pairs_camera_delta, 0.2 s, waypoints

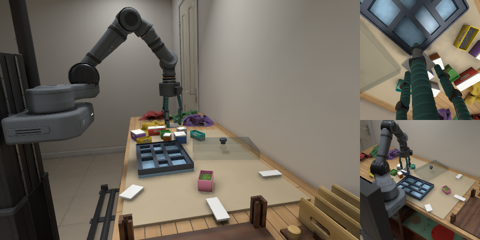R -42 16 1073, 4 97 22, -98 8 -17, 68. Base. Camera 396, -3 -97 -23

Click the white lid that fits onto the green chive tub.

position x=-25 y=-5 z=+50 rotation rx=+0.5 ry=-1.5 rz=-0.3 grip=-9 | base forward=+0 left=+0 turn_left=+0.0
